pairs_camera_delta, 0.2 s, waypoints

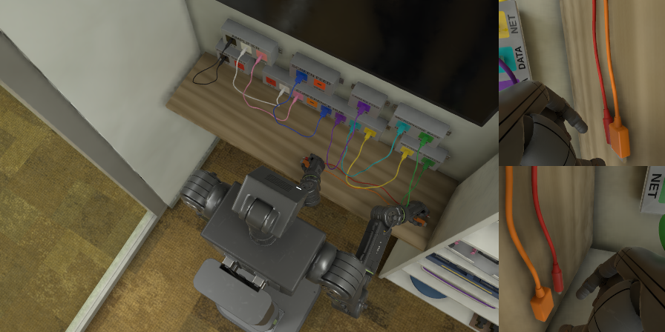R 607 185 1592, 69 58 44, 52 -82 25, 18, tips 13 18 104, 13 61 105, 6 37 62, -8 34 55, -18 33 50. L 220 -15 1693, -38 -36 85, -82 55 -14, 18, tips 13 -18 104, 13 -61 106, 6 -37 62, -9 -34 55, -18 -33 50. Base. Camera 2504, -7 -34 -94

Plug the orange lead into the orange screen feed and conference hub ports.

R: position x=+1 y=-1 z=+0 grip=-1 thumb thumb_x=+0 thumb_y=+0 thumb_z=+0 index index_x=+0 index_y=+0 index_z=+0 middle middle_x=+0 middle_y=+0 middle_z=+0 little little_x=+0 little_y=+0 little_z=-1 | L: position x=-1 y=-1 z=+1 rotation rx=+0.1 ry=+0.1 rz=+0.9 grip=-1 thumb thumb_x=+0 thumb_y=+0 thumb_z=+0 index index_x=+0 index_y=+0 index_z=+0 middle middle_x=+0 middle_y=+0 middle_z=+0 ring ring_x=+0 ring_y=+0 ring_z=+0 little little_x=+0 little_y=+0 little_z=+0 | base forward=+0 left=-1 turn_left=+0.0
